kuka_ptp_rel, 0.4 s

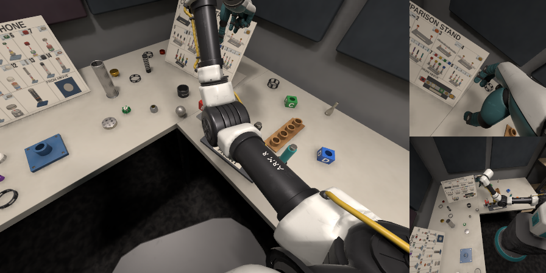R joints 72 -3 79 -32 -106 39, 649 -283 296, 21 2 -98, 60 -79 11, 61, tips 15 9 124, 24 85 125, 7 85 125, -10 40 66, -22 39 60. Torso joints 255. Base. Head -18 48. Camera 122 -27 542, 55 -21 -81, -31 -95 3

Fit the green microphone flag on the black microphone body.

PTP_REL {A1 4.68, A2 3.84, A3 -2.81, A4 -1.27, A5 2.31, A6 8.40}
GRIP(60.8)
